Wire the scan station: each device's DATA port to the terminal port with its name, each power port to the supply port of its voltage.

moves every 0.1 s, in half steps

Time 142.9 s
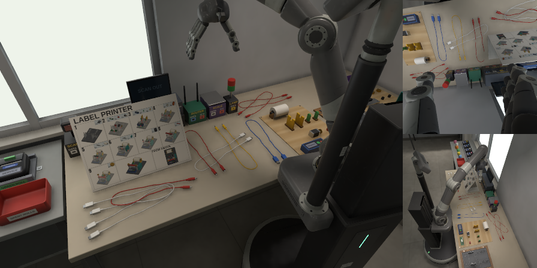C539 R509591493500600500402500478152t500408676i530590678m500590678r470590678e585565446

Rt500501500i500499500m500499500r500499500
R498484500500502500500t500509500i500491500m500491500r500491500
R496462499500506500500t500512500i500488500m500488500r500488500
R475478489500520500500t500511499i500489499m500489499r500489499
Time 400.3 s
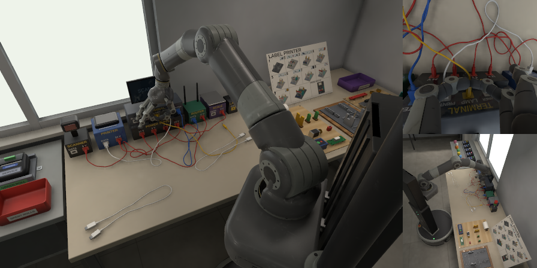C539 R446677498481598492410479460000t500488659i530595676m500509661r470595676e508565431

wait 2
R499502504
R499502502t500507496
Rt500503497i500508496m500495496r500506497
Rt500497498i500519490m500502498r500512494
Rt500493499i500522486m500507499r500525485
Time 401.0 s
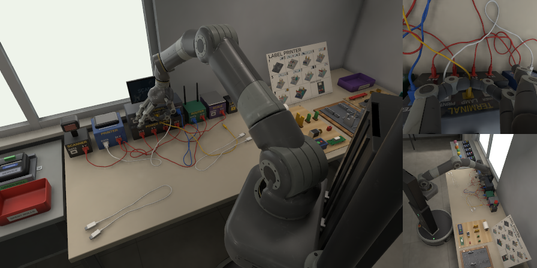C539 R446677498481598492411479460000t500488658i530603673m500509660r470598675e508565431

R500502502t500492500i500520486m500508500r500519488
Rt500492501i500512490r500516489
Rt500493501i500510491r500511491
Rt500493501i500508493r500512489
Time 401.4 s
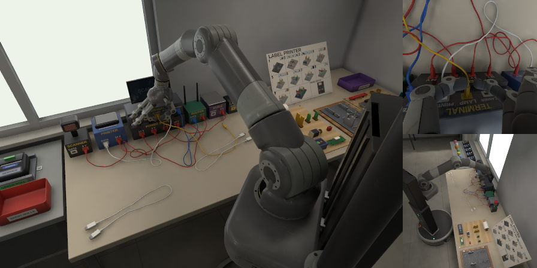C539 R445677498481598491410480461011t500483657i530620661m500517660r470621660e508565431

R505498503t500491501i500505496m500503500r500505496
R511474495500502500500t500488502i500505496m500505500
R524452486498506500500t500489502i500501499r500501499
R553448481498520500500t500497501r500499500
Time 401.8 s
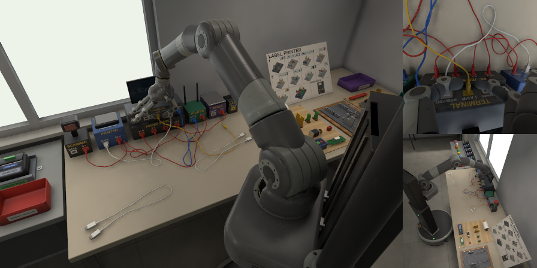C539 R448672496481598492409479463025t500473658i530625657m500521660r470625656e510559429

R587460484500536498500t500502500i500500499r500499501
R606474490499542496500t500504500
R616486494499544496500i500503497
R616496494499546496500t500502500
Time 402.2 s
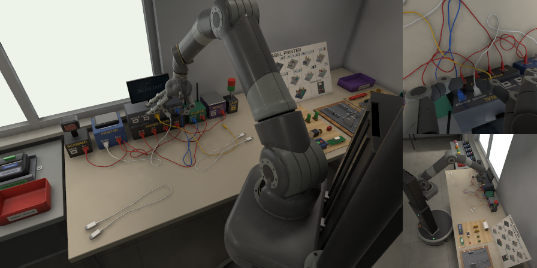C539 R470665494481598498402481492024t500475658i530620661m500522660r470625657e520544421

R618504493499544496500
R616514494499542496500
R614522494499542496500i500504496
R614526496499542496500
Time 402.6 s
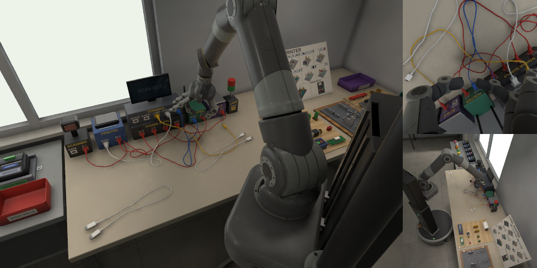C539 R496668492484599504405483526023t500475658i530622659m500522660r470625657e528537417

R614526496500542498500
R614524494500540498500i500503497
R616526494497540497500
R612526494497542497500i500503497
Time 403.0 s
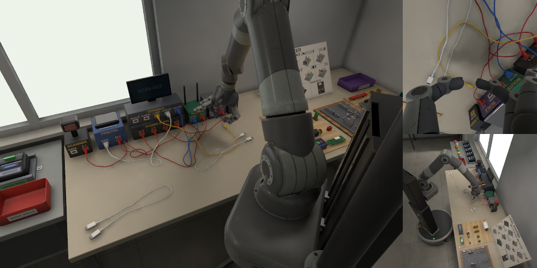C539 R521674491487599507418485555023t500476658i530622660m500522660r470625657e536535417

R608528495499540496500
R587534494499534496500
R558544495500526498500i500503497
R531550499500516498500
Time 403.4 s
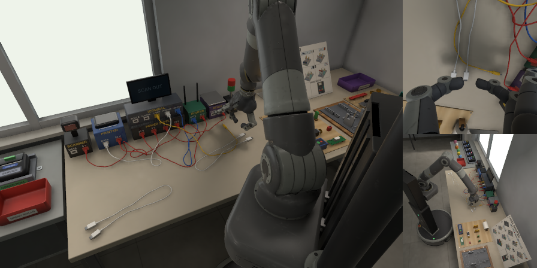C539 R541682490491599510435487575023t500476658i530621660m500522660r470625657e541537420

R508548500500508498500
R500530500i500503497
hold
R500498498502500500500
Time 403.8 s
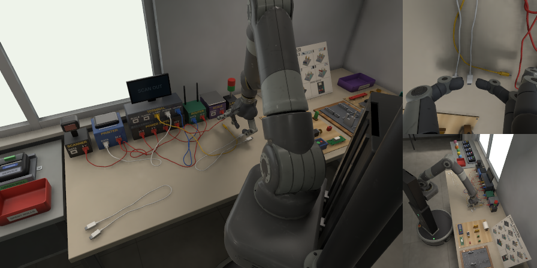C539 R542689490492599509438487577023t500476658i530619662m500522660r470625657e541541424

Ri500503497
hold
R499504502i500506495m500499500
R495522503500502500500t500502499i500506495m500496499r500498502
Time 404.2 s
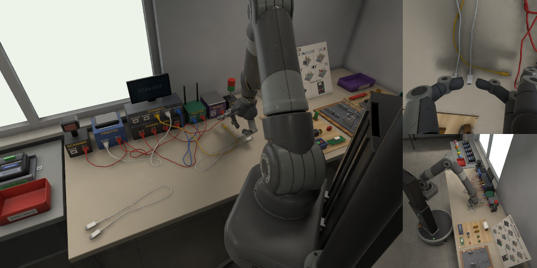C539 R542689490492599510438487577023t500476658i530618663m500522660r470625657e541541424

R491542504t500503500i500506494m500497500r500500499
R491546504t500502499i500503497m500498499r500499500
R495538505t500502500m500499500r500501499
R497528503t500501499m500497499r500503498
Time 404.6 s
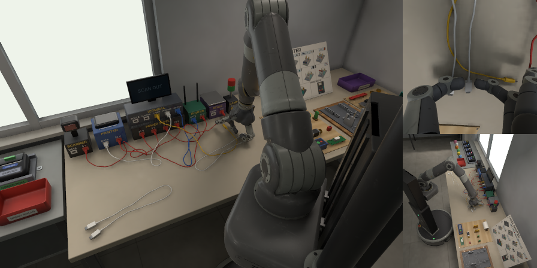C539 R540698491492599510439487578018t500478658i530621660m500519659r470620661e540547429

R497522503t500501500m500500501
R498512500t500501499i500503497m500498499
R500504498500502500500t500501501m500501501r500502498
R500502500
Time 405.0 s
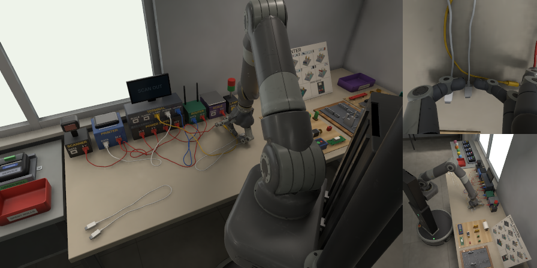C539 R540701491492599510439487578015t500479657i530620661m500518659r470624658e540549431

Rt500503501i500504496m500497501
Rt500505500m500495500
Rm500495500
Rt500504500m500495500
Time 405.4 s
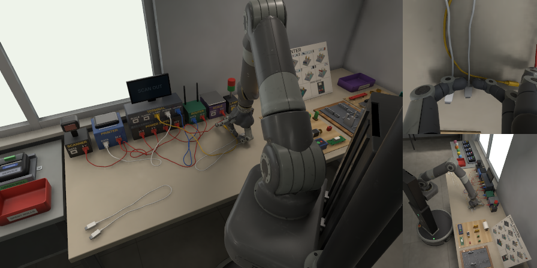C539 R540701491492599510439487578008t500483658i530620662m500514660r470624657e540549431

Rt500504500m500495500
Ri500505495m500495500
Rt500504500m500495500
Rt500504500m500495500
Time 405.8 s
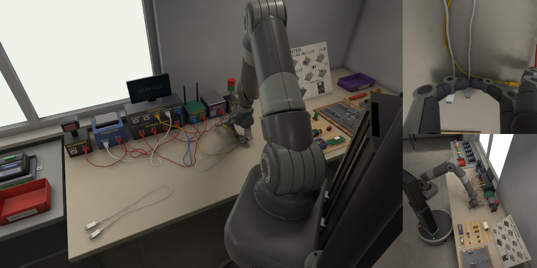C539 R540701492492599510439487578000t500486658i530619662m500509660r470624657e540549431

R500500500t500505500m500495500
Rt500502499i500505496m500496498r500499501
Rt500504497i500502498m500493496r500494505
Ri500499500r500493506
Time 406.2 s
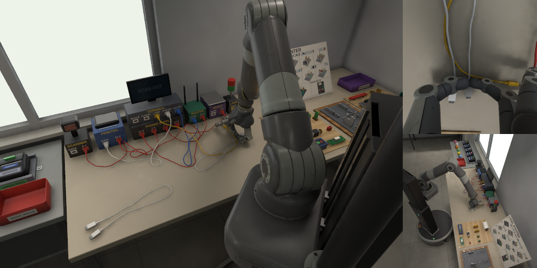C539 R540701491492599510439487578000t500487659i530620661m500508661r470623658e540549431

Rt500505497i500497502m500492496r500492506
Ri500496503m500493496r500492506
Rt500504498m500494497r500492506
Rr500492505
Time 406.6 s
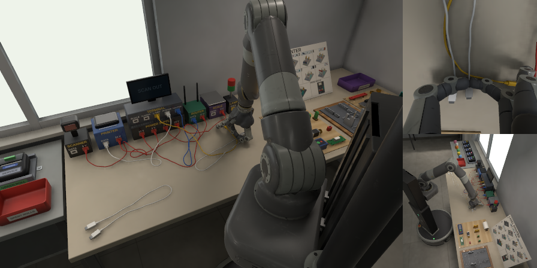C539 R540701492492599510439487578000t500487658i530611668m500507661r470614666e540549431

R500500500r500492505
R498480500500494500500i500503498r500494504e494488491
R497452503500486500500e497472478
R488448511500468500500e508474480
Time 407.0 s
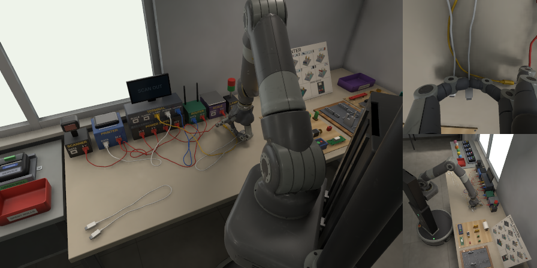C539 R539696492492599510435487575000t500487659i530612668m500507661r470606671e540546428

R478460520500448502500i500501499m500493496r500497501e515490492
R469474526499436502500t500505497i500498501m500492495r500496502e517504504
R464480531498430500500i500497502r500494503
R464482531500430500500t500506497i500494504m500491495r500494503
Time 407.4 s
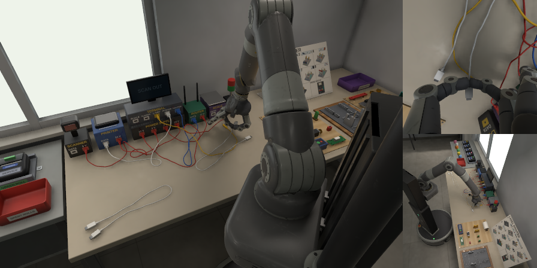C539 R533689497487599504408487538000t500487658i530611668m500507661r470602673e543546429

R462484531500430502500t500506496i500493504m500490494r500494503
R467492532500432502500r500495502
R469500536500438502500i500496502
R471508535500452500500i500495503r500498501
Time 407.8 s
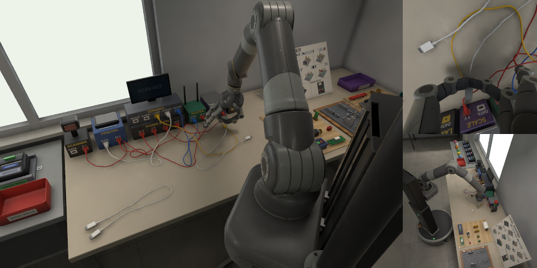C539 R525687504486599497402486487000t500487658i530604672m500507661r470595676e545553433

R474516537500470500500i500494503
R476522536500480502500
R482528537500484502500
R486530536500484500500t500504498i500497501m500493496r500499500
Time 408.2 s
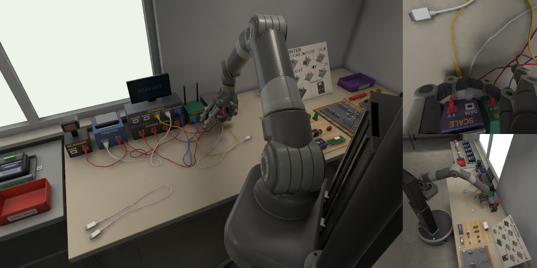C539 R520692513486599494406485468000t500487658i530598675m500507661r470595676e544563439

R484530537500484500500t500503498i500500499m500494497r500503499
R487520526502488500500i500503498r500506497
Ri500506497r500508496
R500500500i500506497r500506497
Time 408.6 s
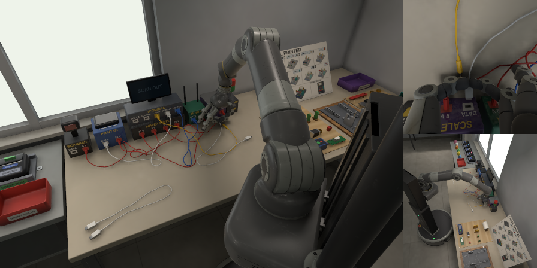C539 R518696518487599493409486460000t500487659i530600674m500507661r470599674e542571443

Rt500504498i500503499m500493496r500503499
Rt500505497i500499501r500499500
Ri500495502m500492495r500497502
R499498502i500495503r500495502
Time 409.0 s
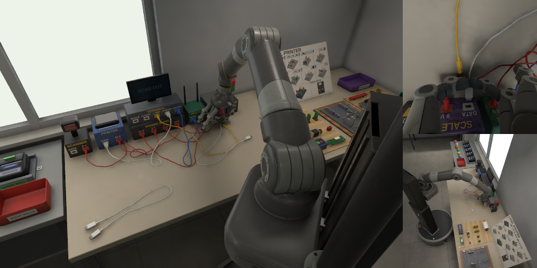C539 R518696518487599494409486460000t500487658i530601674m500507661r470600674e542571443

R497496507t500503498i500496502m500494497r500497501
R498496509501500498500t500504498i500501500r500501499
R498496509503500495500i500501499m500493496r500502499
R494494512503500495500t500505497i500499500m500492495r500501500
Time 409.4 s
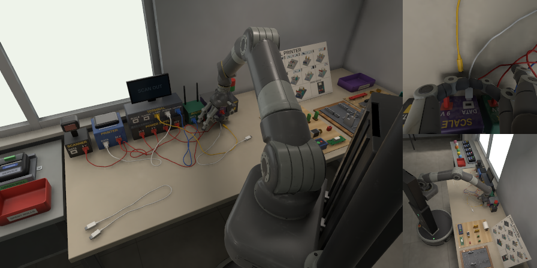C539 R518696519489599494409488459000t500487659i530599675m500507661r470598675e541571443

R493494514501502496500i500498501m500491495r500499501
R491496516501504496500t500506496i500497501m500490494r500498501
R491500516
R490504517i500498501
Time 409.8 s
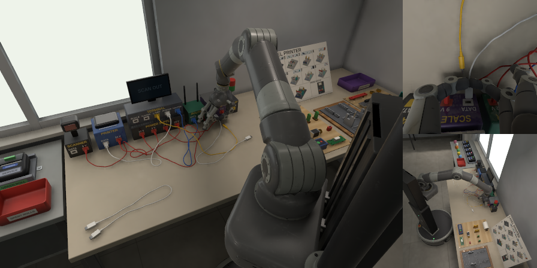C539 R518695520491599495411490456000t500487658i530595676m500507661r470597675e540572443

R490508517r500498501
R488506519r500497501
R486502520
R487498522501516498500
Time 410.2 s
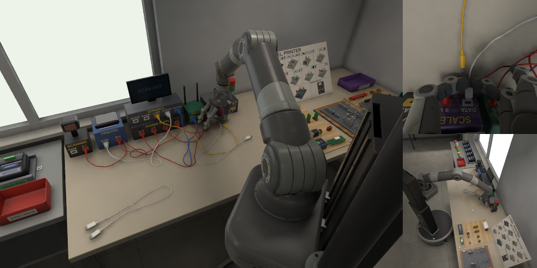C539 R518696521491599494412489453000t500487658i530595676m500507661r470597675e540574444

R487494522506518499500
R486490520508518500500
R486486520506520501500
R487486522504520501500
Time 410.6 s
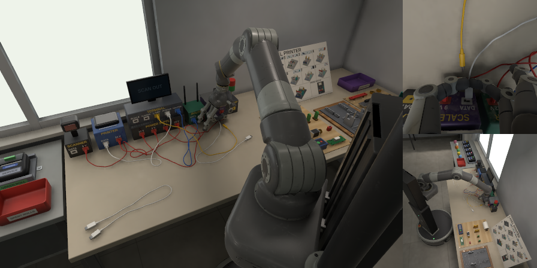C539 R517695521490600497413490452000t500487658i530595676m500507661r470595676e540571443

R486486526
R486486530503522503500
R499502502500500500500
hold
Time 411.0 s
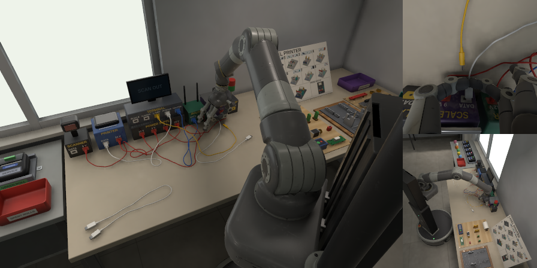C539 R517695522492600498416492446000t500487658i530595676m500507661r470594676e540571443

hold
hold
hold
hold
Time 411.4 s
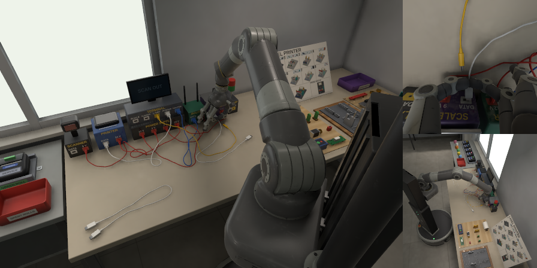C539 R517695521491600498414491450000t500487658i530595676m500507661r470594676e540571443

R503500493
R505502486
R507502484500502500500t500505497m500491495
R505502485t500504498m500493497
